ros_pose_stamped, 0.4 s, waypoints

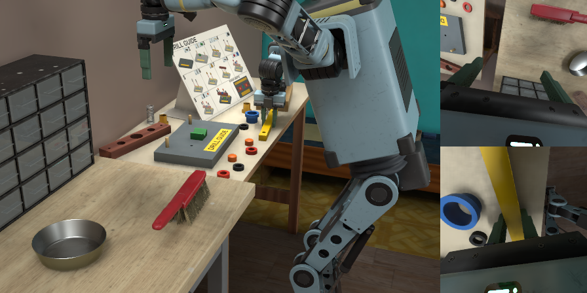R 315 -268 13, 0 0 -100, -99 -12 0, 27. L 408 438 404, 0 0 -100, 0 100 0, 110. Base. Camera -208 1658 786, 32 -86 -40, -94 -35 0
right_pose: {position: {x: 0.3155, y: -0.2684, z: 0.0133}, orientation: {x: -0.747, y: 0.665, z: -0.003, w: 0.000}}
right_gripper: {position: 0.0268}
left_pose: {position: {x: 0.4083, y: 0.4378, z: 0.4043}, orientation: {x: 0.001, y: -1.000, z: 0.001, w: 0.000}}
left_gripper: {position: 0.1100}
base: {forward: 0.0000, left: 0.0000, turn_left: 0.000}

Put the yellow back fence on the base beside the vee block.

right_pose: {position: {x: 0.3189, y: -0.2565, z: 0.0343}, orientation: {x: -0.747, y: 0.665, z: -0.003, w: 0.001}}
right_gripper: {position: 0.0000}
